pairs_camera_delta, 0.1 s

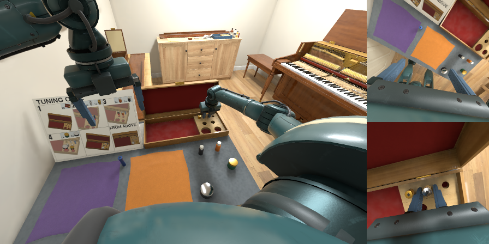R 143 -38 841, -5 50 86, 98 -15 14, 26. L -167 -25 347, 0 72 69, 87 -34 36, 110. Base. Camera 594, 0 -72 -69

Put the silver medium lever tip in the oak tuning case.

R: position x=+0 y=+0 z=+0 rotation rx=-0.2 ry=+0.0 rz=+0.0 grip=+10 | L: position x=+0 y=+0 z=+0 | base forward=+0 left=+0 turn_left=+0.0
